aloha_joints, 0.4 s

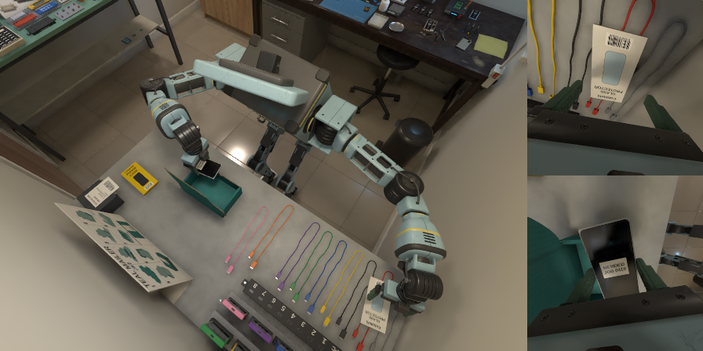R joints 129 28 -80 105 -80 100 -24, 467 -91 972, 0 1 -100, -97 -23 0, 71. L joints 123 84 -82 59 -92 82 -11, 460 750 917, 26 7 -96, -24 97 0, 110. Torso joints 340. Base. Camera 702 416 1883, -34 -27 -90, -61 79 -1
[2.139, 1.461, -1.422, 1.029, -1.606, 1.438, -0.192, 1.00, 2.257, 0.491, -1.403, 1.841, -1.393, 1.749, -0.427, 0.65, 0.340, 0.000, 0.000, 0.000]

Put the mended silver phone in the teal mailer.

[2.139, 1.461, -1.423, 1.030, -1.605, 1.438, -0.192, 1.00, 2.235, 0.330, -1.451, 1.665, -1.446, 1.704, -0.291, 0.56, 0.340, 0.000, 0.000, 0.000]
